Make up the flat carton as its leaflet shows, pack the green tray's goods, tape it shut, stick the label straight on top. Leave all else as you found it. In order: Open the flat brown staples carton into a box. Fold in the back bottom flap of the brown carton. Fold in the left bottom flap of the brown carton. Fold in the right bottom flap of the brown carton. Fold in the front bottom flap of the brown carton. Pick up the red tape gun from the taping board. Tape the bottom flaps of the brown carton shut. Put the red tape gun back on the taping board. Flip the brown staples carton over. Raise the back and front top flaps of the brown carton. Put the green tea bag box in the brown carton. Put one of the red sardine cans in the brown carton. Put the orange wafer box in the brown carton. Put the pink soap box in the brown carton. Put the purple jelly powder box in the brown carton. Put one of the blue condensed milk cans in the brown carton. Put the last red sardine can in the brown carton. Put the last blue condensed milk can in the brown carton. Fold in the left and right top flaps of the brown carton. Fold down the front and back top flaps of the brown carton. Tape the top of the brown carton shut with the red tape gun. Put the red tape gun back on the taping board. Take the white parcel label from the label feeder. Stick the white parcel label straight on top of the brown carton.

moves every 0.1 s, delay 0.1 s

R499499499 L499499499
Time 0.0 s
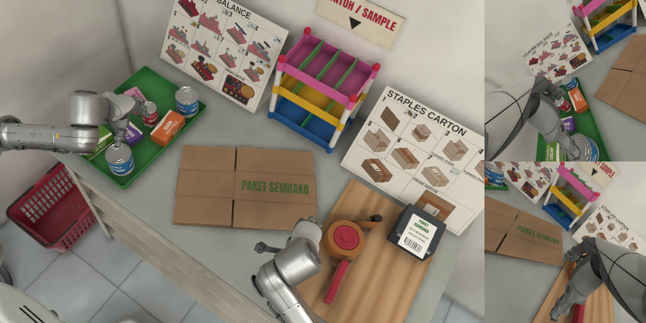C559 R548754342500600500545500589104t509490633i525612635m507613635r489613631e568746247 L436742421500600500455500411103t509510633i525388635m506387635r489387631e343728397

R499498499 L499498499
R499496499e500498502 L499496499e502498501
R499492499e500494502 L499493500e500493500
R499489499e500491502 L499489499e501490500
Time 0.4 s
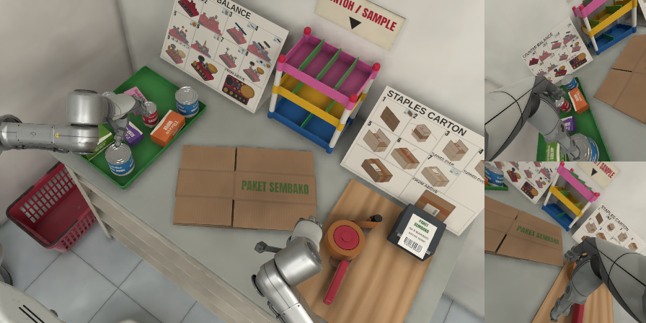C559 R548752342500600500545500589104t509490633i525612635m507613635r489613631e568744247 L436741421500600500455500411103t509510633i525388635m506387635r489387631e343727397

R499486499e500488502 L498486499e501489501
R499482500e500484502 L499482499e501485501
R499479499e500481502 L499480499e501481501
R499477499e500479502 L499477499e501478501
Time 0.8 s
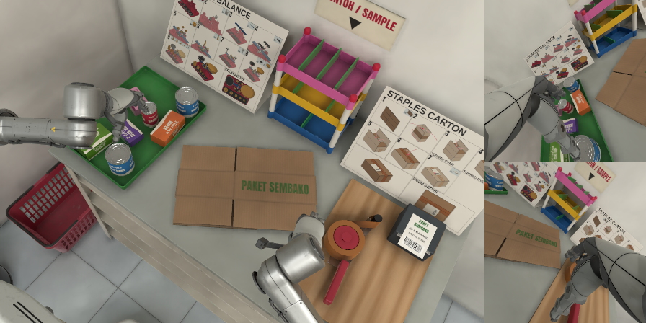C559 R548745342500600500545500589104t509490633i525612635m507613635r489613631e568737247 L436734421500600500455500411103t509510633i525388635m506387635r489387631e343720397

R499474499e500477503 L499474499e501476501
R499472499e500476504 L499472499e502475501
R499470499e500475504 L499471500e503476501
R499474499e500476503 L499474500e502478501
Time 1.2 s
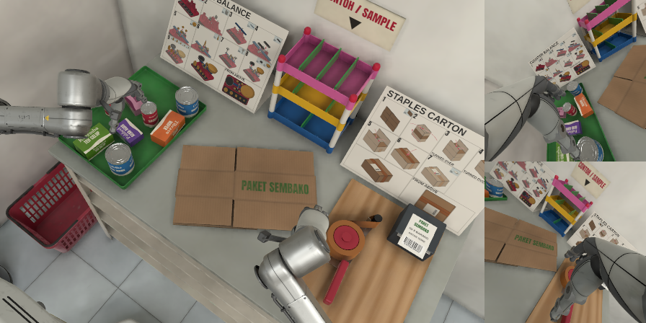C559 R548735342500600500545500589104t509490633i525612635m507613635r489613631e568729248 L436724421500600500455500411103t509510633i525388635m506387635r489387631e343712397

R499476499e500478502 L499476499e501478501
R499475499e500478503 L499476499e501477500
R499478499e500481503 L499479499e500480500
R499481499e500483502 L498481499e501483501
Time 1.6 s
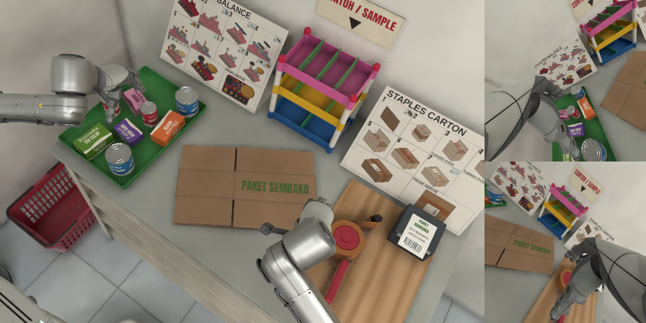C559 R548724342500600500545500589104t509490633i525612635m507613635r489613631e568717248 L436713421500600500455500411103t509510633i525388635m506387635r489387631e343699397

R499480500e500481502 L499479499e501482501
R499477500e500479502 L499477499e502479501
R499476499e500478502 L499477499e501478500
R499479499e500482502 L499479499e501481501
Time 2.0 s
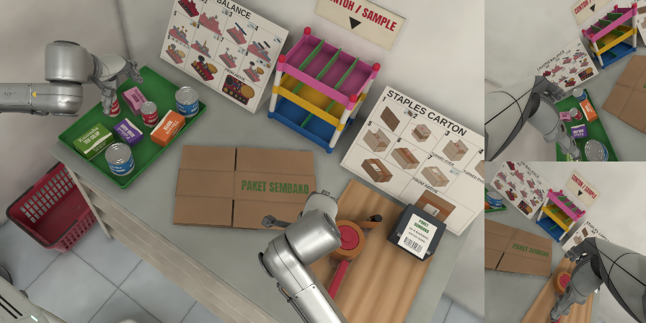C559 R548716342500600500545500589104t509490633i525612635m507613635r489613631e568710248 L436705421500600500455500411103t509510633i525388635m506387635r489387631e343693397

R499480499e500483502 L499480499e501482501
R499478499e500480502 L499478499e501480501
R499476499e500478502 L498477499e501478500
R498478499e500481502 L498479499e501481500
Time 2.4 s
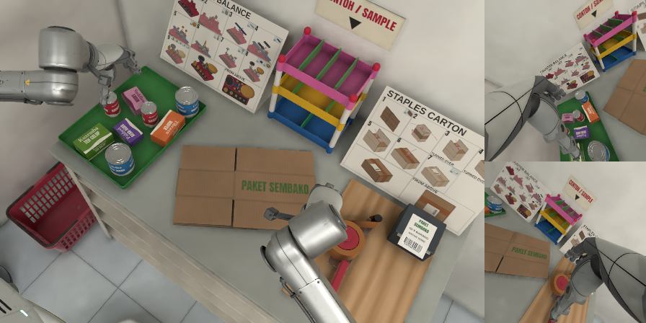C559 R548706342500600500545500589104t509490633i525612635m507613635r489613631e568698248 L436695421500600500455500411103t509510633i525388635m506387635r489387631e343681397

R498482499e500484503 L499482499e502484501
R499480499e500482502 L499479499e502482501
R500478499e500481502 L499478499e502480501
R499477499e500480503 L499477499e501479501
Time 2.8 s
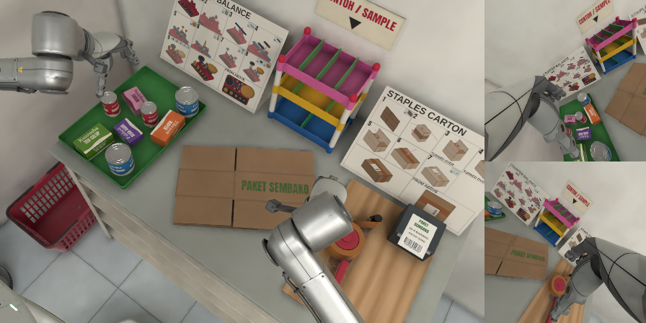C559 R548698342500600500545500589104t509490633i525612635m507613635r489613631e568690248 L436686421500600500455500411103t509510633i525388635m506387635r489387631e343673397

R498476499e500478503 L499477499e502478501
R498475499e500478502 L498476499e501478500
R499479499e500482502 L498480499e501482500
R499483499e500486502 L499483499e502485501
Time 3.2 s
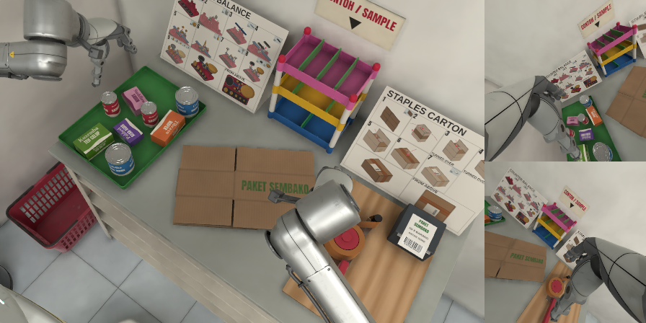C559 R548689342500600500545500589104t509490633i525612635m507613635r489613631e568683248 L436678421500600500455500411103t509510633i525388635m506387635r489387631e343665397

R499482499e500483502 L499481500e502483501
R499480499e500481502 L499480499e501481501
R499477499e500480503 L499478499e501480501
R499476499e500479503 L499476499e502478501
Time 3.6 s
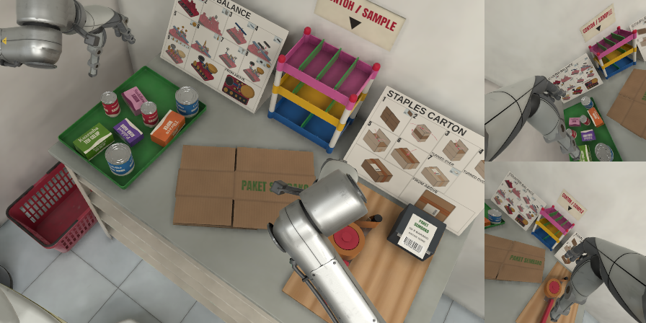C559 R548681342500600500545500589104t509490633i525612635m507613635r489613631e568675248 L436670421500600500455500411103t509510633i525388635m506387635r489387631e343658397

R499476499e500478503 L498475499e502478501
R499477499e500479502 L498477499e501478501
R498476499e500479502 L499477499e501478501
R498475499e500478503 L499476499e502478501
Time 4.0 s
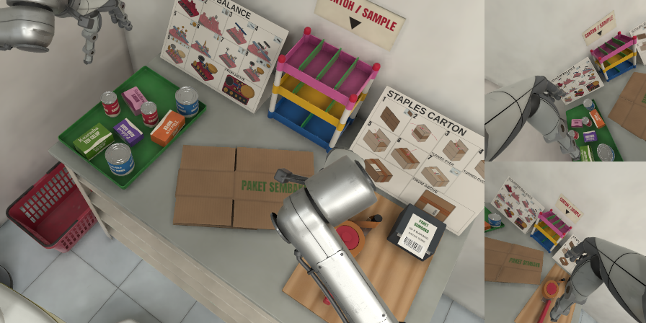C559 R548670342500600500545500589104t509490633i525612635m507613635r489613631e568663248 L436659421500600500455500411103t509510633i525388635m506387635r489387631e343645397

R499475499e500478503 L499475499e502478501
R499476499e500478502 L498477499e501478500
R499479498e500482502 L498480499e501481500
R499482498e500485503 L499482499e502484501
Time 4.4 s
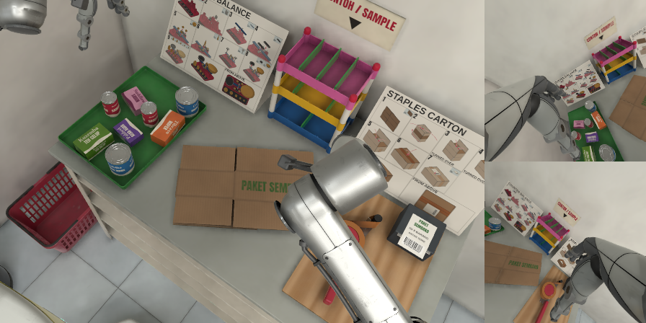C559 R548662342500600500545500589104t509490633i525612635m507613635r489613631e568655248 L436650421500600500455500411103t509510633i525388635m506387635r489387631e343638397

R499485499e500485502 L499484499e501485501
R499488500e500487501 L499488499e500487501
R498492499e500492501 L498492499
R498495499
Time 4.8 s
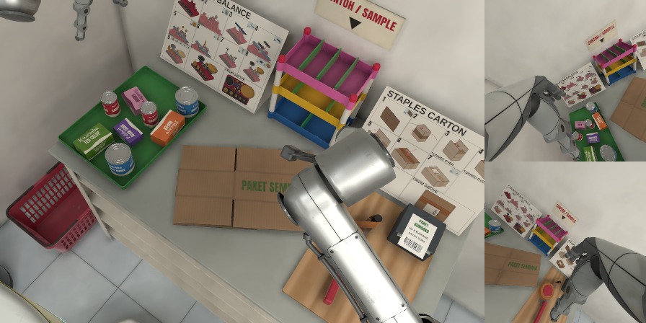C559 R548656342500600500545500589104t509490633i525612635m507613635r489613631e568648247 L436644422500600500455500411103t509510633i525388635m506387635r489387631e343631397

L499498499
R499498499
L499498499
hold
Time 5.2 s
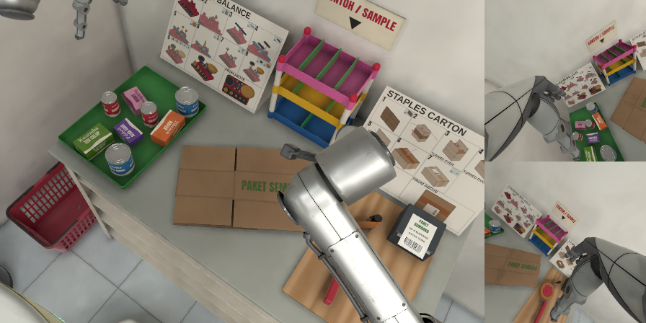C559 R548656342500600500545500589104t509490633i525612635m507613635r489613631e568647247 L437644422500600500455500411103t509510633i525388635m506387635r489387631e343630397

hold
B503497499
B510487495
B520474490
B528464485
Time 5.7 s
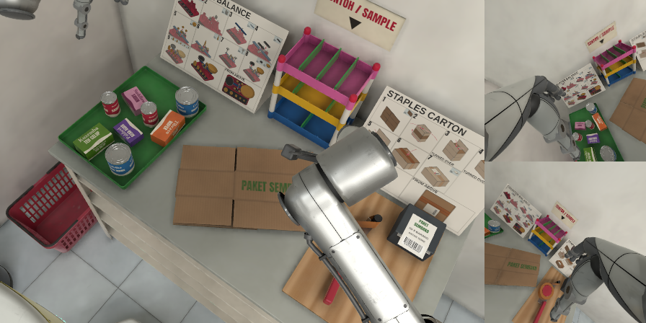C559 R549655342501600500545500589104t509490633i525612635m507613635r489613631e571647247 L438644422500600500455500411103t509510633i525388635m506387635r489387631e346630398

B531460483
B530462484
B524469488
B514481493
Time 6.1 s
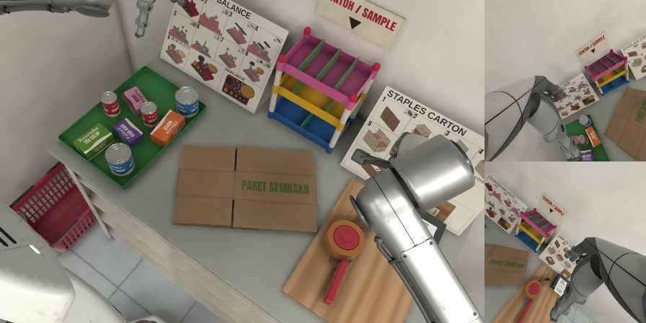C559 R577657340499600500550501587104t509490633i525612635m507613635r489613631e590647243 L470645425499600500450499413103t509510633i525388635m506387635r489387631e373630405

hold
hold
hold
hold
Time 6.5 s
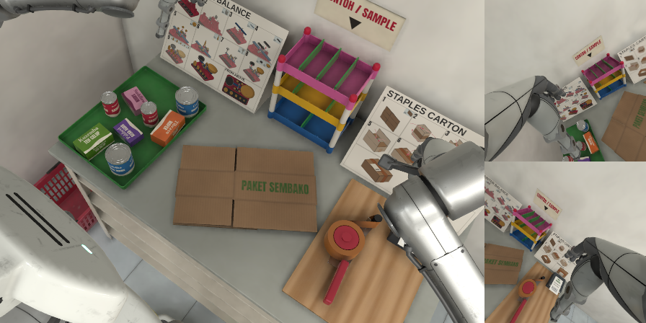C559 R580655338500600500550500586104t509490633i525612635m507613635r489613631e596647242 L474644424500600500450500414103t509510633i525388635m506387635r489387631e378630405

hold
hold
hold
hold
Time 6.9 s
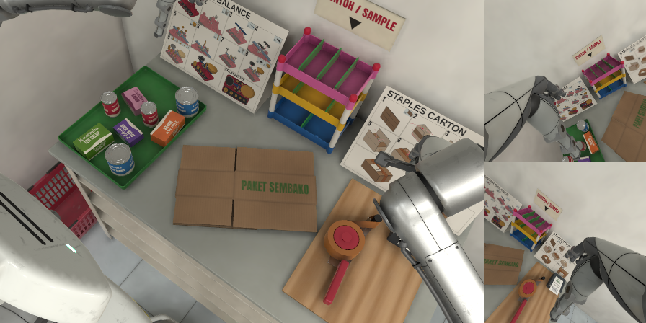C559 R582656339500600500551500586104t509490633i525612635m507613635r489613631e595647242 L476644425499600500449499414103t509510633i525388635m506387635r489387631e380630406

hold
hold
L499500500t500498501i500498499
Lt503481504i501489496m500492499r500497499
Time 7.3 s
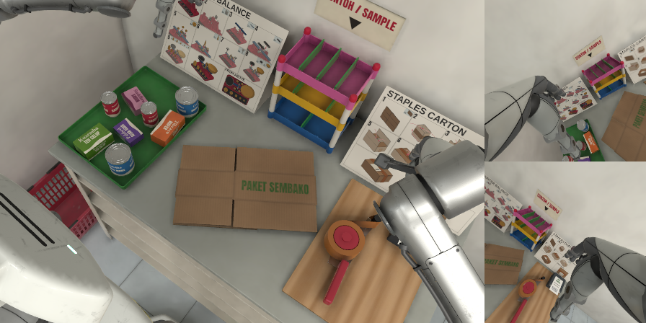C559 R580655338500600500550500586104t509490633i525612635m507613635r489613631e595647242 L474644424500600500450500414103t509510633i525388635m506387635r489387631e380630406

Lt509442502i502474486m499480496r498487496
Lt516411485i503468479m499464488r496478491
R498499498 Lt518411466i503473479m498459478r494469483
Lm499471480r494472480
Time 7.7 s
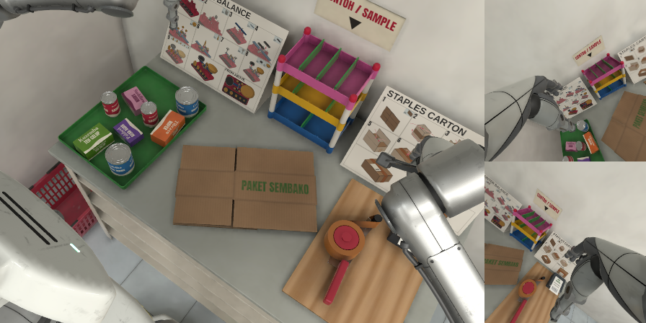C559 R581656338500600500551500586104t509490633i525612635m507613635r489613631e595647242 L475644424499600500449500414075t517455636i527363622m506365631r487373627e380630406

Lt506475480m499486488
Lt502491491i500497497m500499499r499497497
Lt501498497i501505505m500525518r501509508
Lt499504500i502519515m500578522r503551523
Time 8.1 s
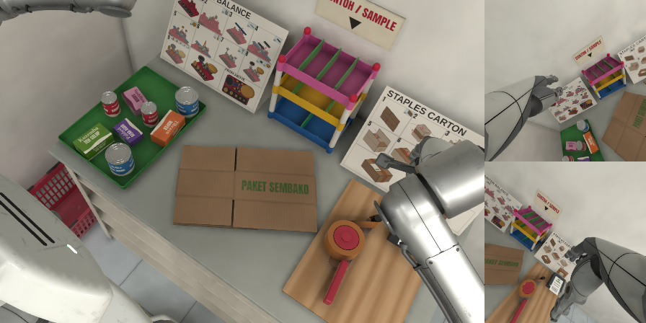C559 R581656338500600500551500586104t509490633i525612635m507613635r489613631e595647242 L475644424500600500449500414040t530398604i529347608m505336612r481347608e380630406

Lt498514502i503523517m501611482r506598500
Lt498514500i502522514m501588443r507597449
Lt498513502i501514508m501537439r505554434
Lt499506500i500509504
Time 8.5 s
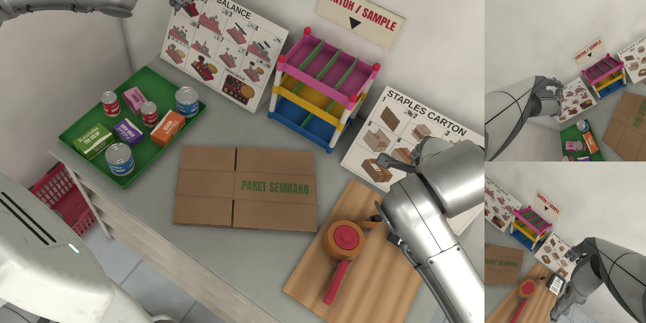C559 R581656338500600500551500586104t509490633i525612635m507613635r489613631e595647242 L475644424500600500449500414000t528407603i532371626m506452602r488449608e380630406

Lt500502499i499506503r500499487
Lt500502499r500500496
R497503501500498500500 L499503497t500502501m500500498
R494511506501494500500 L499512493501500499500t500501500
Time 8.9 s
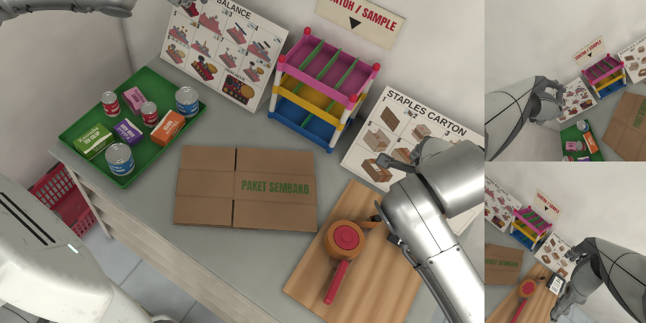C559 R581656338500600500551500586104t509490633i525612635m507613635r489613631e595647242 L475644424500600500449500414000t527413602i531381631m506456571r489460564e380630406

R489523514502487501500 L499526487502501499500t500501500
R483537523503479501500 L498542480504501498500
R479549528504474501500 L498554476504501497500
R477553531504472501500 L498559474504501497500
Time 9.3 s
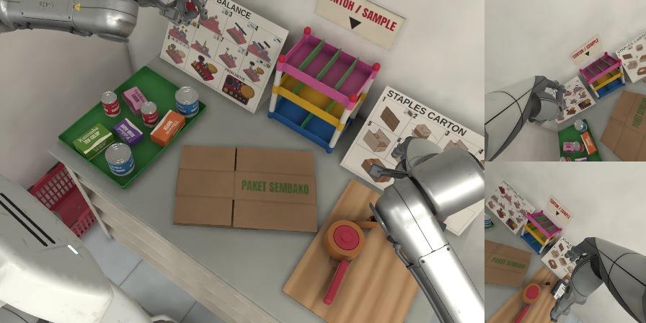C559 R576668346499600502529498596104t509490633i525612635m507613635r489613631e594660245 L475658418502600504449505414000t527414602i531382631m505456571r489460563e376640406

R477554532504471502500 L499560473504501497500
R477554532505471502500 L499560472504501497500
R477554531505471502500 L499560472504502497500e496543493
R477554531505471501500 L499560472505502498500
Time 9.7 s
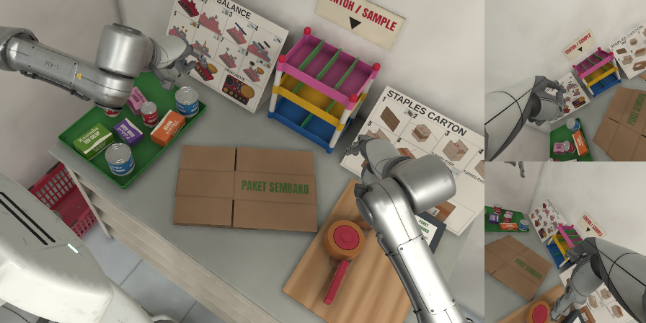C559 R568688359495600506492494599104t509490633i525612635m507613635r489613631e591673250 L475681409506599510448511415000t527414602i531382632m505456571r489460563e374654404

R477554532505471501500 L498560473505501498500
R478554533505471502500 L499559473504501497500
R478554533504471502500 L499560473504501497500e498550481
R477553532505471501500 L499560473505501497500e496547479
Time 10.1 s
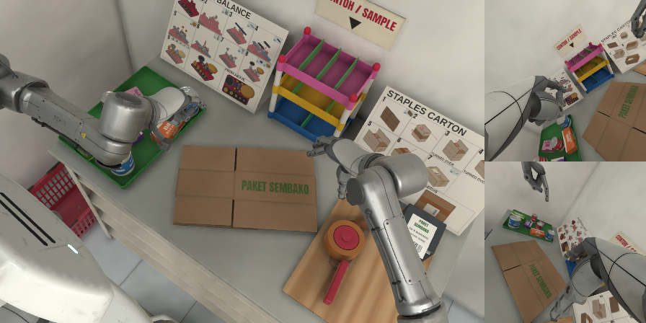C559 R558715375488599509447486583104t509490633i525612635m507613635r489613631e584687268 L474710396511598517447520418000t527414602i531382632m505456571r489460563e373680397

R477553531505472501500 L499560473505501497500e496545476
R479552530504474501500 L499559473504502497500e495543473
R482552526504477501500 L499559473504502497500e496539473
R485552521503481500500 L499559475504501497500e497535473
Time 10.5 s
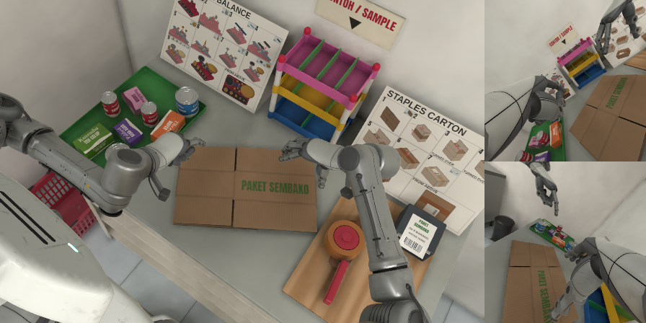C559 R551735387483598508421481558104t509490633i525612635m507613635r489613631e576692283 L474732386515596522446527420000t527414602i531382632m505456571r489460563e371695389

R489552515503486499500 L499558478504501497500e498529475
R493552508502492499500 L499556482503501498500e499524477
R497552503501496500500 L500555487502501499500e501521480
R500551500 L500553492501501499500e503517483
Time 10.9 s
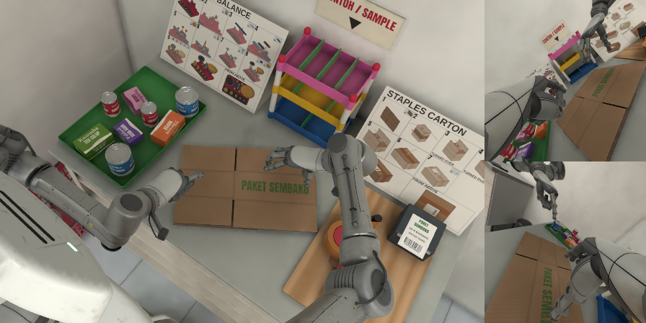C559 R546758395480598508410479539104t509490633i525612635m507613635r489613631e564697300 L474757378519594527447533422000t527414602i531382632m505456571r489460563e370709377

R500545499 L500552496e505515486
R500533499 L499550499e507514488
R500519499 L499543500e508512490
R500506498 L499531499e507508492
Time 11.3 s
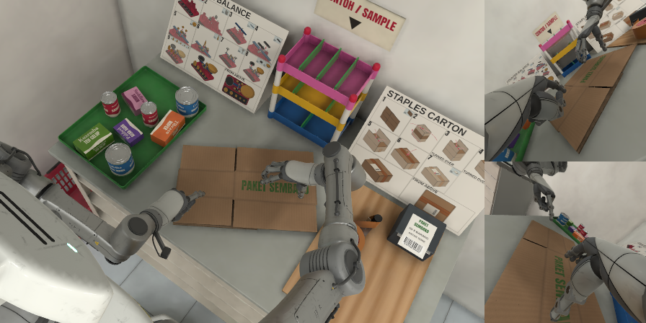C559 R546778395479598508410478538104t509490633i525612635m507613635r489613631e553699310 L474780376519594528446534423000t527414602i531382632m505456571r489460563e371716370

L500518499e505505496
R500498497 Le503502499
L500500499
hold
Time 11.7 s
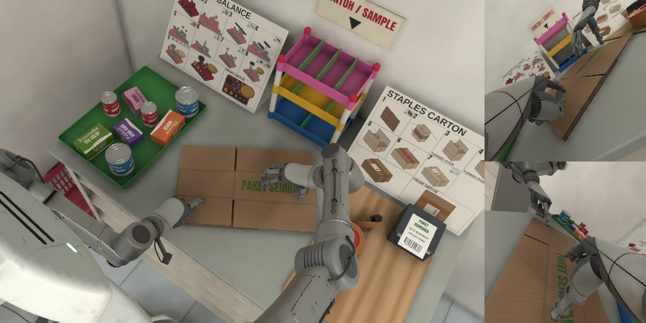C559 R546780395480598508410479538104t509490633i525612635m507613635r489613631e552699312 L474790376520594528446534423000t527414602i531382632m505456571r489460563e373719368

hold
hold
hold
R499497496 L500498498
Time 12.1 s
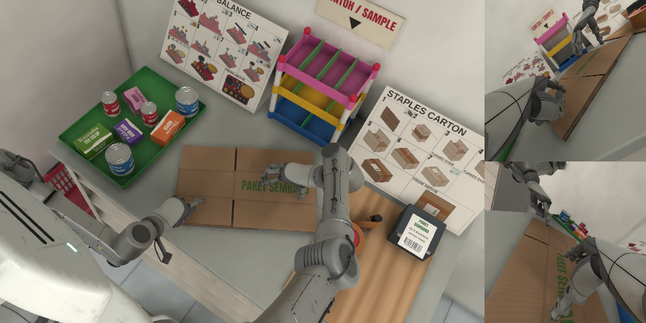C559 R546780395480598508410479538104t509490633i525612635m507613635r489613631e551698312 L474790376520594528446534423000t527414602i531382632m505456571r489460563e373718368

R499496496
hold
R499498498 L500499499
hold
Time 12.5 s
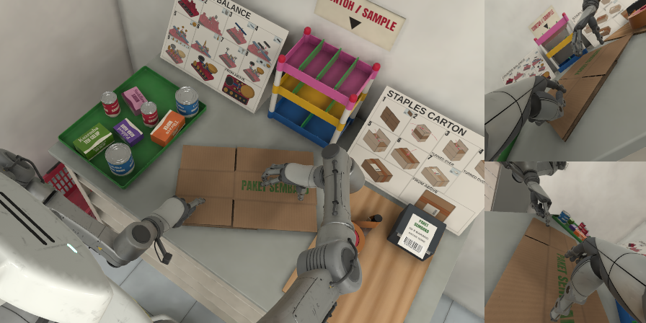C559 R546779394480598508410479538104t509490633i525612635m507613635r489613631e553699310 L474789375520594528446534423000t527414602i531382632m505456571r489460563e373718368

hold
hold
R499497498e500502500 L500498499
Re503506497
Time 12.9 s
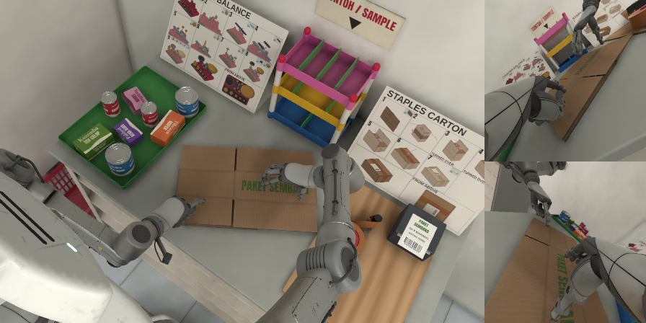C559 R546779395481598508410479538104t509490633i525612635m507613635r489613631e553700310 L474789376520594528446534423000t527414602i531382632m505456571r489460563e373719368

Re504509496 Le500506504
Re505510496 Le500508504
Re507512495 Le499510504
Re508514495 Le498512505
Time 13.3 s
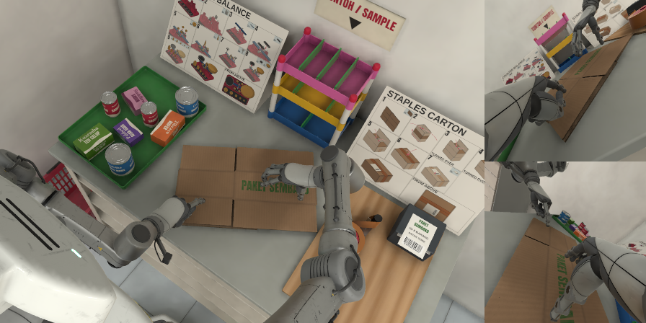C559 R546779394481598508410479538104t509490633i525612635m507613635r489613631e556705306 L474789375520594528446534423000t527414602i531382632m505456571r489460563e372722369

Re508515495 Le498513506
Re508516495 Le498514506
Re508516496 Le499515506
R500498499500500500500e508516497 Le499515506
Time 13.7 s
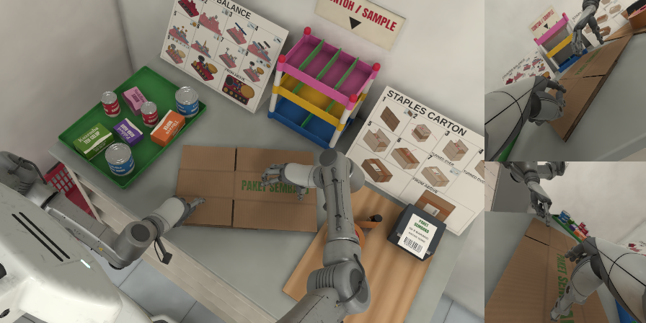C559 R546779394481598508410479538104t509490633i525612635m507613635r489613631e559710303 L474789375520594528446534423000t527414602i531382632m505456571r489460563e371726371

Re507516497 Le499515506
Re507515498 Le500515506
R499499498e506514499 Le500515506
Re505513499 Le501514506
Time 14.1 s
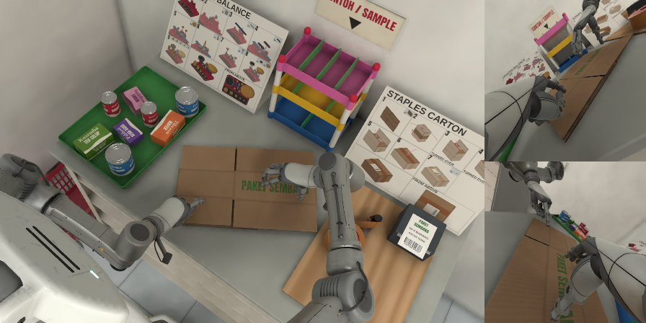C559 R546779394481598508410479538104t509490633i525612635m507613635r489613631e563718300 L474789376520594528446534423000t527414602i531382632m505456571r489460563e370733373

R499499499e504512500 Le501513505
Re503510501 Le501511504
Re502508502 Le501509504
R499500499e501506502 Le501507503
